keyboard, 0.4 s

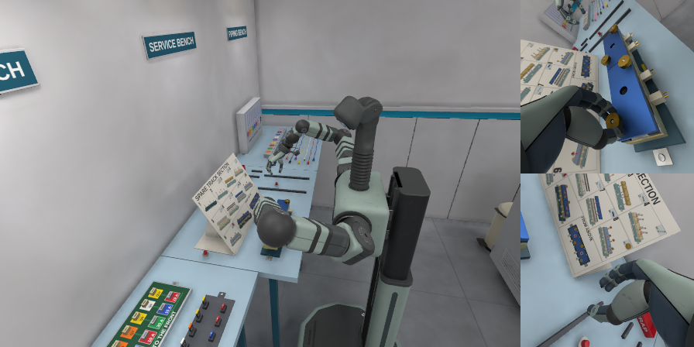R 39 695 1288, 0 100 0, -98 0 -19, 32, tips 13 17 105, 20 61 105, 5 62 105, -8 34 55. L -23 756 876, 1 100 -1, 14 -1 -99, 17, tips 13 -24 104, 20 -54 105, 5 -53 105, -8 -36 47. Base. Camera 842, -3 48 88, 100 6 0

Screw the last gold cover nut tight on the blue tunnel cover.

R> x1 L> e49 x15
